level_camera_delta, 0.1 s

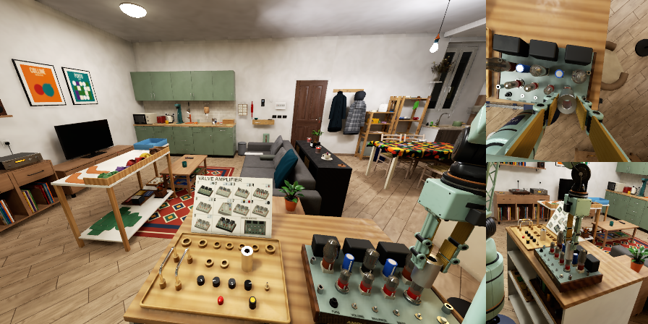R 543 439 372, -1 100 -1, 99 1 -15, 45. Base. Head -17 20. Camera 1545, 0 34 94, 100 0 0

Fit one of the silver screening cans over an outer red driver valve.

R499543500501500499490 B500500500
